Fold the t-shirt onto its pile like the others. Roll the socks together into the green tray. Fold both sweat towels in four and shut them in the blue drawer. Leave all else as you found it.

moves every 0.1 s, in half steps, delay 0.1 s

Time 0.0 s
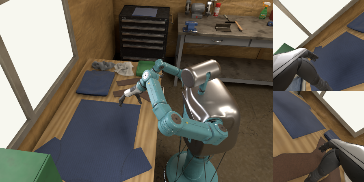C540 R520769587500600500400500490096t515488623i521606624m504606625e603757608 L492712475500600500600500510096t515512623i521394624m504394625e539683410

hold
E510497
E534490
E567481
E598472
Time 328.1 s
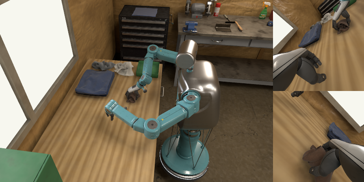C540 R492787570499600500401499512047t515516625i521576625m504578625e534715634 L455770502500600500544500410031t515476624i521430625m504430625e521727439

R500504500t500502500i501503501
Rt500508499i500496500m500498500
Rt501516498i500490499m500495500
R500506500t502521496i499485498m500492499
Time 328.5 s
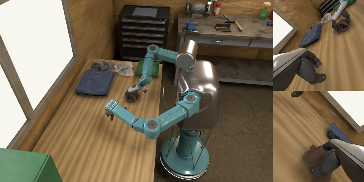C540 R492786570499600500401499512044t515519624i521577626m504579625e534715634 L455770502500600500544500410031t515476624i521430625m504430625e521727439

Rt502522494i499483496m500491498
Rt501514496i500488497m500492498
Rt500503500i500495499m500496500
Rt499497502i500499501
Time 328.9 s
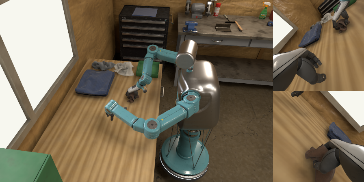C540 R492787570500600500401500512015t517537620i521564623m504570623e534715634 L455770502500600500544500410031t515476624i521430625m504430625e521727439

R500504500t499496502i500500501m500500501
Rt499496502i500501501
Rm500499501
Rt500498501
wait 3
Rt500499500i501502501
Rt500496500i501505501m500501500
Rt500494500i500507501m500502500
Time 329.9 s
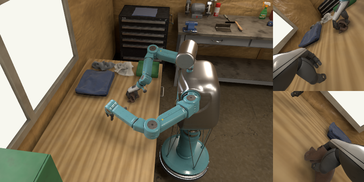C540 R492787570500600500401500512022t515529624i521564624m504569625e534715634 L455770502500600500544500410031t515476624i521430625m504430625e521727439

Rt500494500i500507501m500503500
Ri500508501
Rt500501500i500505501m500501500
Rt500504500i500501501m500499500
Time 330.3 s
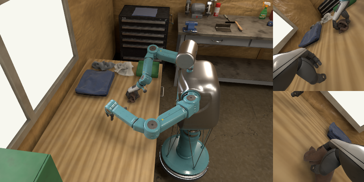C540 R492787569500600500401500512032t515523624i521568624m504571625e534715634 L455770502500600500544500410031t515476624i521430625m504430625e521727439

Rt501511498i500496499m500497499
Rt501517496i500492498m500495499
Rt501517496i500491498m500494499
Ri500492499
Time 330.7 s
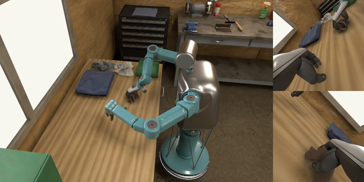C540 R492787570500600500401500512016t516535622i521564623m504568624e534715634 L455770502500600500544500410031t515476624i521430625m504430625e521727439

Rt501509497i500493499m500495499
Ri500492498
Rt501509497i500492498m501495499
Ri499492498
Rt501510497i499492498
Rm500496499
Ri500492498
hold
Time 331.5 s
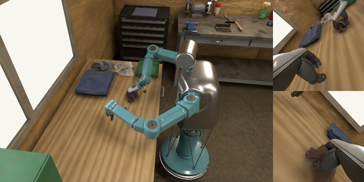C540 R492787570500600500401500512010t516537622i521561624m504563624e534715634 L455770502500600500544500410031t515476624i521430625m504430625e521727439

Rt500509497
Rt500507498i500494499m500497500
R500500500500500500500t500505499i500495499m500498500
Rt500504499i500496499
R503498501499500498500t500503499i500497499
R503486501t500502500i500498500m500499500
R503474503t500501500i500499500
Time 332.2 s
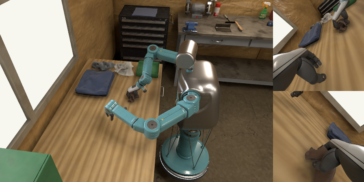C540 R492786570500600500401500512012t516535623i521561625m504563625e534715634 L455770502500600500544500410031t515476624i521430625m504430625e521727439

R503464503t500500501m499500500
R504458505i500499500
R505454509
R508452516500502500500t500501500m501499500e514468516
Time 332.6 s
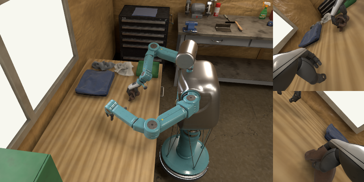C540 R493778571500600500401500512015t515533624i521561625m503564625e536711636 L455770502500600500544500410031t515476624i521430625m504430625e521727439

R513450527500506500500e520462521
R517448537500508500500e527464529
R519450538500508500500e528474533
R517458538501508497500e527478529
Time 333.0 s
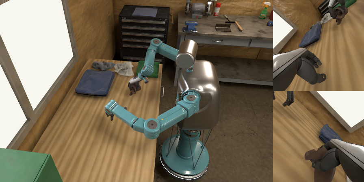C540 R496768577500600500401500516015t515533625i521561625m505563625e540704641 L455770502500600500544500410031t515476624i521430625m504430625e521727439

R512472530501508497500
R508480518
R504492507500502500500
hold
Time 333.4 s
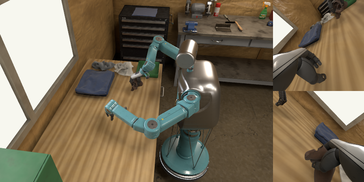C540 R499762582501600500402501521015t515533625i521561625m505563625e544701646 L455770502500600500544500410031t515476624i521430625m504430625e521727439

R500500500
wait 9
R503500509
R508500525500502500500
R516498547500504500500
